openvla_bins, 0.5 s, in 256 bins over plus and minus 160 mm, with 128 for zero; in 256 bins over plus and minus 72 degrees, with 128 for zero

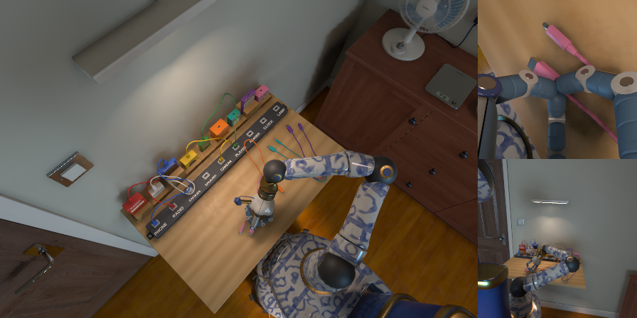R 56 241 1027, -23 81 55, 33 -47 82, 2, tips 0 -9 131, 10 2 133, -6 3 133. Base. Camera 1052, 0 -39 -92

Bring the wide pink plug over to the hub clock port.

128 118 104 128 128 128 0 128 130 127 125 126 125 131 126 126 128 128 128
